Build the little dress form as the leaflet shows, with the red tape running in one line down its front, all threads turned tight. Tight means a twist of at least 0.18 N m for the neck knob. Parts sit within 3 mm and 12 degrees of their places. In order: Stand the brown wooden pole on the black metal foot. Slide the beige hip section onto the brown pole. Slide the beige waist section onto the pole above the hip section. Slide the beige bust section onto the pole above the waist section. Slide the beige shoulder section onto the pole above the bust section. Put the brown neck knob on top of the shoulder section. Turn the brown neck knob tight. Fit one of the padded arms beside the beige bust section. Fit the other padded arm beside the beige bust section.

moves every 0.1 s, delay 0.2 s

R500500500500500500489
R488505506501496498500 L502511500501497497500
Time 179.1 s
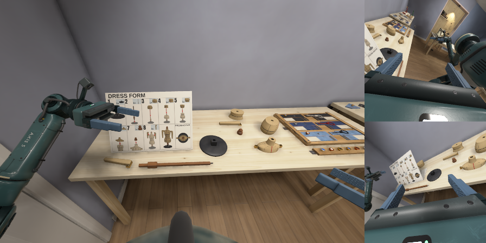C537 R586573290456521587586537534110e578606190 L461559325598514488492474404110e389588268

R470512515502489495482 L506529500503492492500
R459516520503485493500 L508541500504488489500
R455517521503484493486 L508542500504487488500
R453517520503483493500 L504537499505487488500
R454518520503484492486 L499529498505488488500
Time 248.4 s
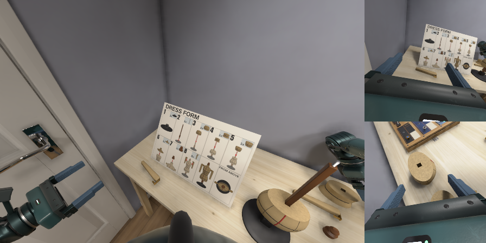C537 R671624297543566439418500442109e624556267 L428595305557503582582500443110e411600186

R462500529503496502496
R464500530501496500500
R466500530498495499496
R478501520
R492501508
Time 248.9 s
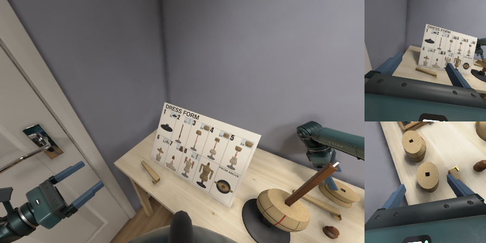C537 R651624314546570445423500436102e620557274 L428595305557503582582500443110e411600186

R500500500500500500500
hold
R501500499
R506506491500500500497
R512513481
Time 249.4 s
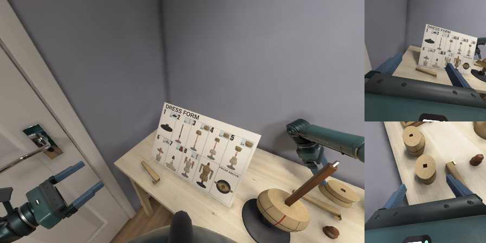C537 R647624317548568445425500434101e616558278 L428595305557503582582500443110e411600186

R516519477
R516522478
R516524479
R516523481
R513518485
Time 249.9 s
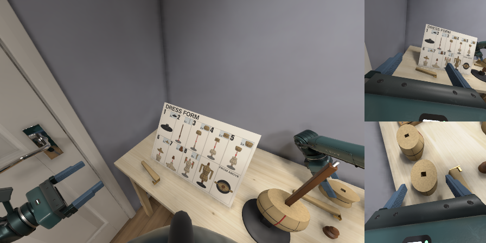C537 R654632307548568445425500434098e620560273 L428595305557503582582500443110e411600186

R509512490
R505507495
hold
hold
R499499500500500500496
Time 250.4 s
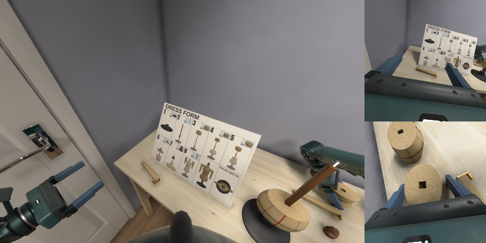C537 R659640301548568445425500434098e621562269 L428595305557503582582500443110e411600186

hold
R500500500500500500496
hold
R500500500500500500496
R500500500
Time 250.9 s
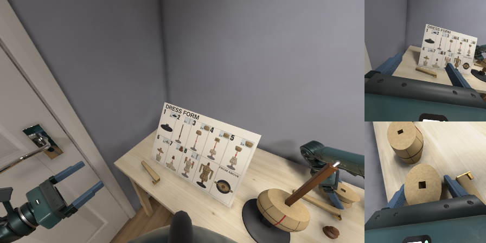C537 R659640301548568445425500434091e621562269 L428595305557503582582500443110e411600186

R500500500500500500496
hold
R500500500500500500496
hold
R500500500500500500496
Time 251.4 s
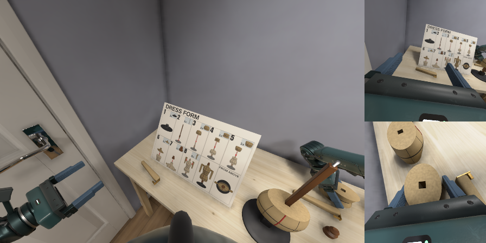C537 R659640301548568445425500434079e621562269 L428595305557503582582500443110e411600186

hold
R500500500500500500496
hold
R500500500500500500496
hold
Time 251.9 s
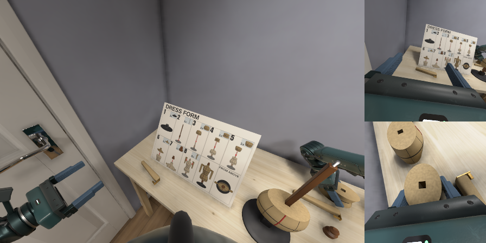C537 R659640301548568445425500434071e621562269 L428595305557503582582500443110e411600186

R500500500500500500496
hold
hold
R500500500500500500496
hold
hold
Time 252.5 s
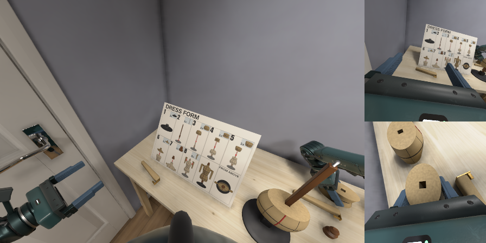C537 R659640301548568445425500434065e621562269 L428595305557503582582500443110e411600186

R500500500500500500496
R500499500
R500488501500500500496
R500473501
R499471501499498502496
R497479502498495506500
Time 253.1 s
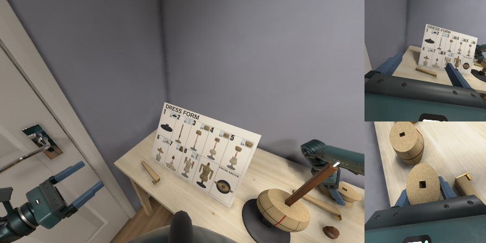C537 R659636302548568445425500434060e622561269 L428595304557503582582500443110e411600186

R494489503496492510500
R492497504496490513496
R492501504496489514500
R492501504496489514500e501495500
R491501505496489514500
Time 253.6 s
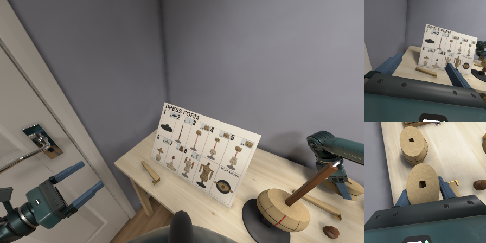C537 R656629303543573448435485425059e625556265 L428595305557503582582500443110e411600186

R491501505496489514500
R491501505496488515500
R490500505496488515500
R489500504496489514500
R489500504496489514500
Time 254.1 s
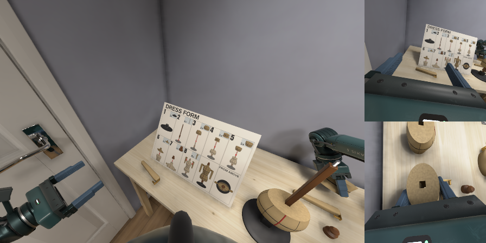C537 R651629306534580451460465415059e625555265 L428595305557503582582500443110e411600186

R489499505496489514500
R488498505496488514500
R487498506498488513500
R487498506499488513500
R486498506500487513500
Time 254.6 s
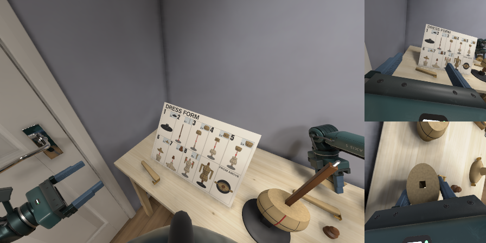C537 R645629308523584451490452413059e624555266 L428595304557503582582500443110e411600186

R485498506500486513500
R485497506500487513500
R485497506500487513500
R484497506500487513500
R484497506500487513500
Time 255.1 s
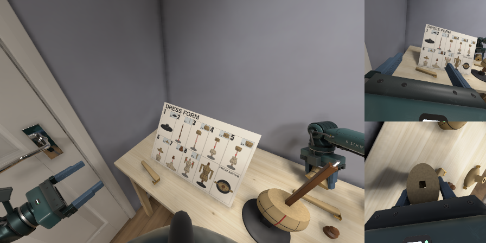C537 R637628312513589456523454414059e625554266 L428595305557503582582500443110e411600186

R484496506499487513500
R485495505499487513500
R486495504500487513500
R487495503500487513500
R487495502501486513500
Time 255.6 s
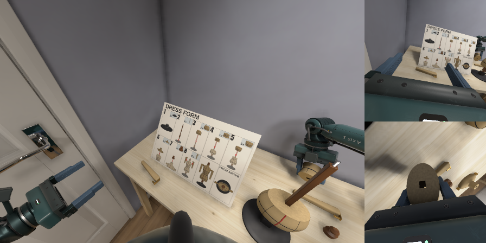C537 R629626315502590457554463424059e624554267 L428595304557503582582500443110e411600186

R488495501501486513500
R490495500502486512500
R491495500504487511500
R491494499505486511500
R491494498504486511500
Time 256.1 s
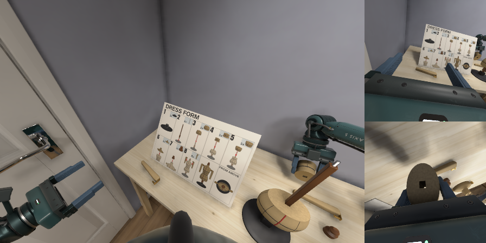C537 R622623316491591459579481442059e624554267 L428595305557503582582500443110e411600186

R492494498504486511500
R494493498504487511500
R496495498503491508500
hold
hold
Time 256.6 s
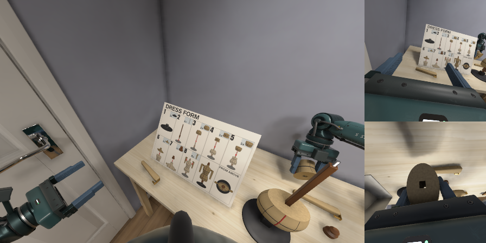C537 R618620315483592464593503463059e626553262 L428595305557503582582500443110e411600186

R497497499502494505500
R495494497504488509500
R493492496504485511500
R493492497504485511500
R492492498504486512500
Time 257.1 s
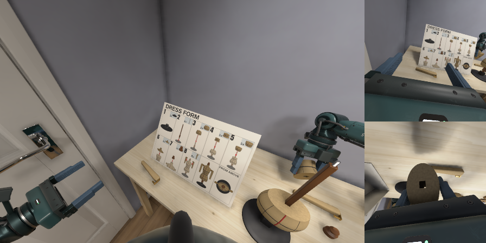C537 R617618314478591465596514476059e627552260 L428595305557503582582500443110e411600186

R491492498504486512500
R490492499505486511500
R490491500506486510500
R489491501507486510500e502494496
R488491502508486510500
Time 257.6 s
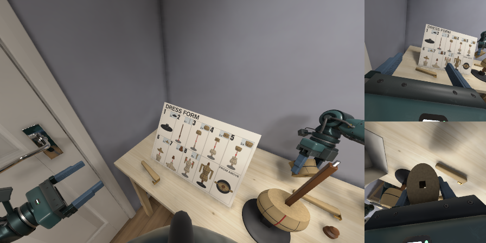C537 R612614313469589466594534504059e628552258 L428595305557503582582500443110e411600186

R488490503508487510500
R487490503508487510500
R486491503508487510500
R486490504508486510500
R486490504508486510500
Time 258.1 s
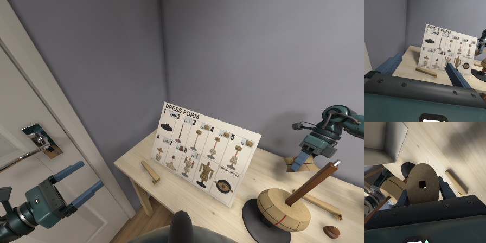C537 R605608315461587471581548534059e629550257 L428594305557503582582500443110e411600186

R486489504508486510500
R487489503508487510500
R487489503508487510500
R488490502508486510500
R489489502508486510500
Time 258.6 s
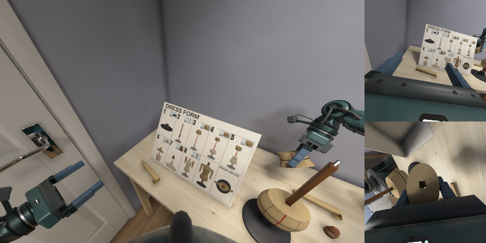C537 R598602317452584473560553560059e629550257 L428594305557503582582500443110e411600186

R490488502509487509500
R490489502510488509500
R491489502511488509500
R492489501512488509500
R492488500512488508500
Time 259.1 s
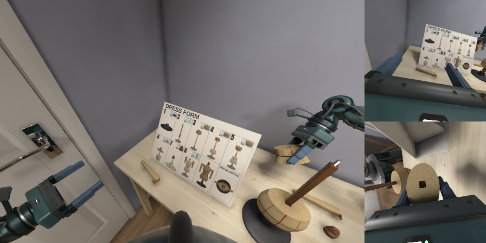C537 R592597318445580475533548581059e629550258 L428594305557503582582500443110e411600186

R493488500511488508500
R494488500511488509500
R495488499511488509500
R494487499511488509500
R494488499511488508500
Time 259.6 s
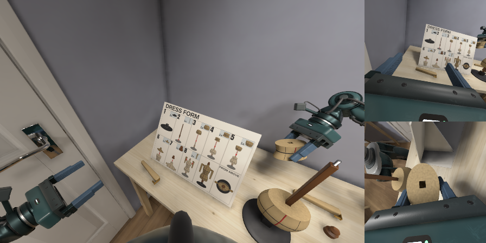C537 R588590318438576479506531595059e629549256 L428594304557503582582500443110e411600186

R494488499511488508500
R494488498511488509500
R494487498511488509500
R495488499510489508500
R497493500506493505500
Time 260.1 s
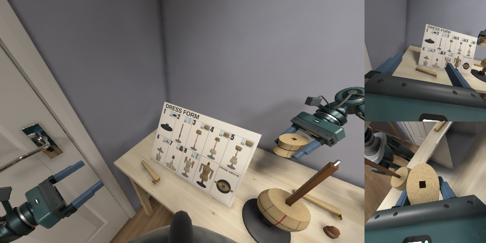C537 R585583317432570480480509598059e630549254 L428594305557503582582500443110e411600186

hold
hold
hold
R500500500501500500500 B499499500
B496495499
B491490498
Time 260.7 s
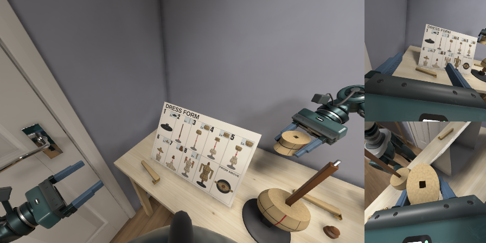C537 R584581317429568479472500596059e630549255 L428594304557503582582500443110e411600186

B486485497
B482481496
B478476496
B475472495
B472469494
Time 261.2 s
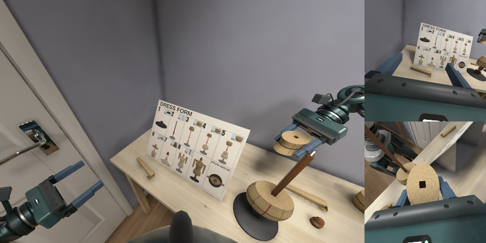C537 R584581317429568479472500596059e629549256 L428594304557503582582500443110e410600187

B469467494
B468465494
B467464493
B467464493
B467464493
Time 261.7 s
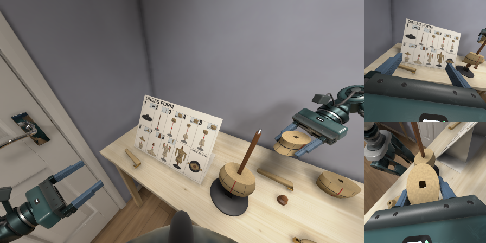C537 R584581317429568480472500596059e628549257 L428594305557503582582500443110e409600187

B468464493
B469466494
B471469494
B474473495
B478476495
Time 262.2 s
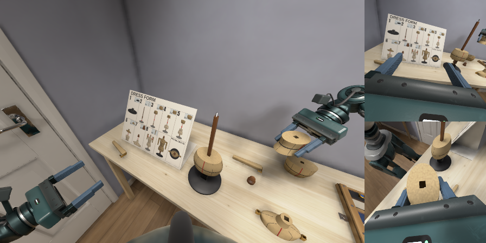C537 R584581317429568480472500596059e628549256 L428594304557503582582500443110e409600187

B482480496
B486485497
B491490498
B496495499
hold
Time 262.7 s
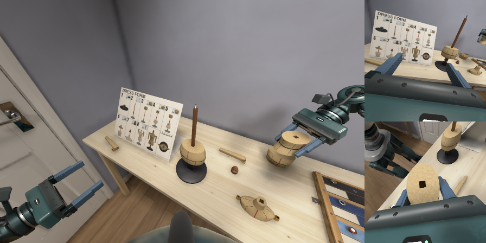C537 R584581317429568480472499596059e629549255 L428594305557503582582500443110e410600186

hold
hold
hold
R498499501500501500500
R485497506500507497500
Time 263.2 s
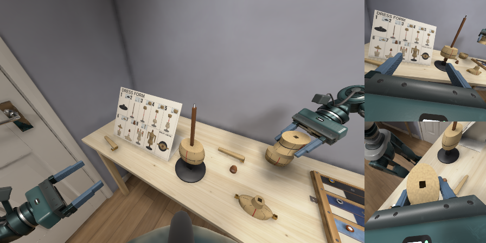C537 R584581317429568480472500596059e630549254 L428594305557503582582500443110e411600186

R472493512500513495500
R466491514501515494500
R464491515501516494500
R464491513501516495500
R464489512501516496500
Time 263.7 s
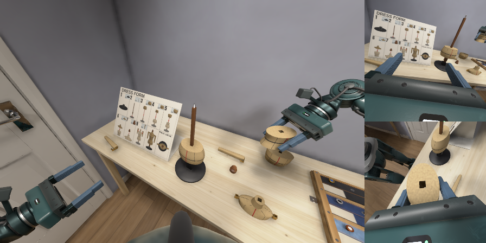C537 R572578322432573493490501599059e630548255 L428594305557503582582500443110e411600186

R463488510501517498500
R463487508501517500500
R464486505501517501500
R463484503501517501500
R462483500502516503500e496492511
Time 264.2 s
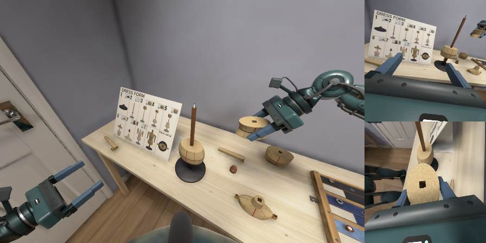C537 R552572328437576514521499598059e628547260 L428594305557503582582500443110e411600186

R462483497502516506500
R463482496502516507500
R465482495502514507500
R478489497501509505500
R493496499
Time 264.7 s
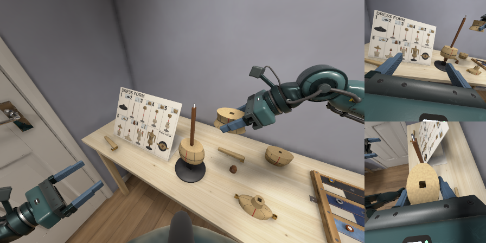C537 R531563328438570536549499587059e625544266 L428594305557503582582500443110e411600186

hold
R501500500
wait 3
R500501501
hold
hold
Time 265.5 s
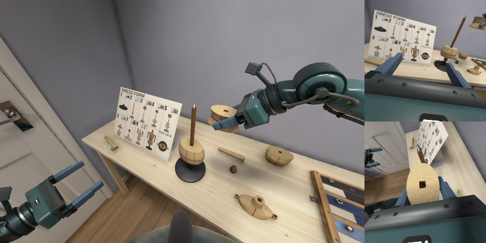C537 R528561327438568539554500584059e624544269 L428594305557503582582500443110e411600186

hold
R495482503499500499500
R489466507499499499500
R483466511
R478477513
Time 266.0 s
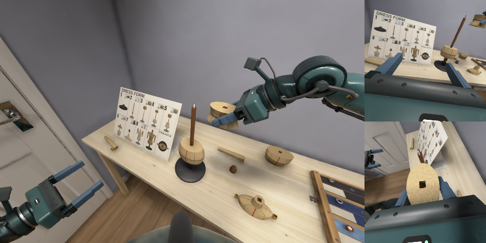C537 R526556329438568539553500585059e623543271 L428594305557503582582500443110e411600186

R474489516
R470498519
R468501521e475494525
R470501519e475493522
R482501511
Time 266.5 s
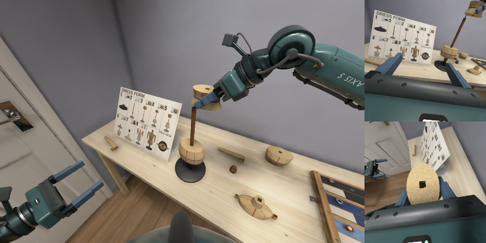C537 R513548337438569538553501585059e611538285 L428594305557503582582500443110e411600186

hold
hold
hold
R499500500
hold
